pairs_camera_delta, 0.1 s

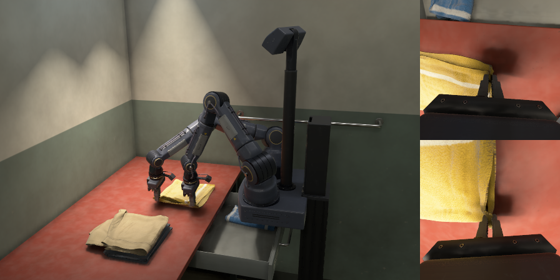R -260 286 2039, 0 88 47, -28 45 -85, 8. L -82 302 1976, 6 88 47, -27 47 -84, 7. Base. Camera 1768, -2 -95 -32

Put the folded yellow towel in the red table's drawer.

R: position x=+0 y=-31 z=-9 rotation rx=-2.0 ry=-0.1 rz=+0.5 grip=-3 | L: position x=+2 y=-30 z=-8 rotation rx=+0.0 ry=+0.2 rz=-0.1 grip=-3 | base forward=+0 left=+0 turn_left=+0.0
